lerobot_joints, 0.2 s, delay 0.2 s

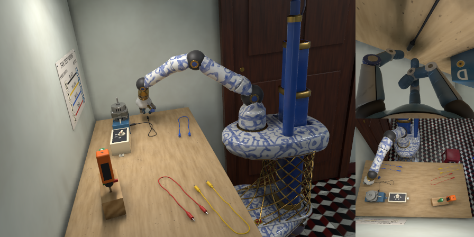R joints 10 47 -17 73 -21 48 -6, 613 -324 43, 7 -53 -85, 100 0 8, 20, tips 0 -33 141, -18 -10 95, 0 0 140. Torso joints 413. Base. Camera 600 1304 664, -11 -92 -39, -98 16 -10
{"j1.pos": 9.7, "j2.pos": 47.1, "j3.pos": -17.2, "j4.pos": 72.9, "j5.pos": -21.4, "j6.pos": 47.7, "j7.pos": -5.7, "grip.pos": 14, "thumb_x.pos": 0.0, "thumb_y.pos": -33.2, "thumb_z.pos": 141.4, "index_x.pos": -17.8, "index_y.pos": -10.0, "index_z.pos": 95.0, "middle_x.pos": 0.5, "middle_y.pos": 0.1, "middle_z.pos": 140.1, "t1.pos": 412.7, "forward.pos": 0.0, "left.pos": 0.0, "turn_left.pos": 0.0}

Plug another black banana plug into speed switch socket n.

{"j1.pos": 9.5, "j2.pos": 49.2, "j3.pos": -17.3, "j4.pos": 74.8, "j5.pos": -21.6, "j6.pos": 44.2, "j7.pos": -4.4, "grip.pos": 14, "thumb_x.pos": 0.0, "thumb_y.pos": -33.6, "thumb_z.pos": 141.9, "index_x.pos": -17.8, "index_y.pos": -9.9, "index_z.pos": 95.6, "middle_x.pos": 0.3, "middle_y.pos": 0.2, "middle_z.pos": 140.3, "t1.pos": 412.7, "forward.pos": 0.0, "left.pos": 0.1, "turn_left.pos": 0.0}
